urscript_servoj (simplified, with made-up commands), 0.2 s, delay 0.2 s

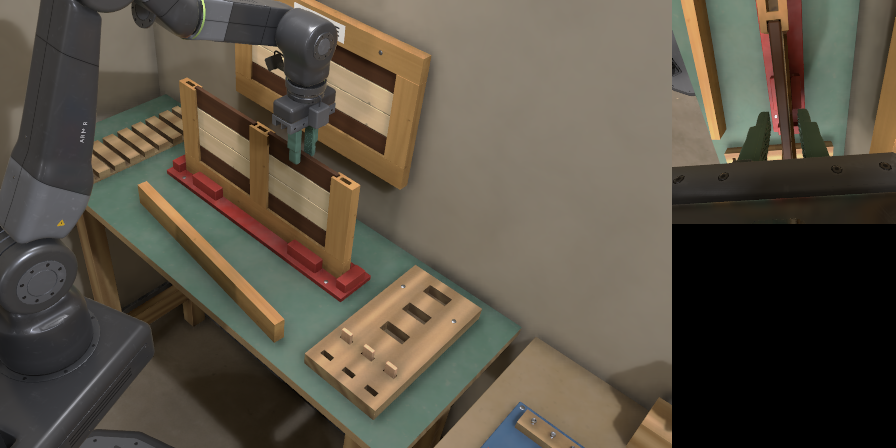R joints 20 32 79 0 69 -91, 509 -235 246, -1 0 -100, 95 -33 0, 28. Torso joints 471. Base. Camera -413 -644 973, 70 25 -66, 40 -91 8
servoj([0.3505, 0.5503, 1.3822, -0.0051, 1.2115, -1.5867])
rq_move(190)
set_torso([0.471])
set_base([0.000, 0.000, 0.0000])

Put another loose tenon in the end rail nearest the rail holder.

servoj([0.4568, 0.4875, 1.3254, -0.0050, 1.3297, -1.6936])
set_base([0.000, 0.000, -0.0001])
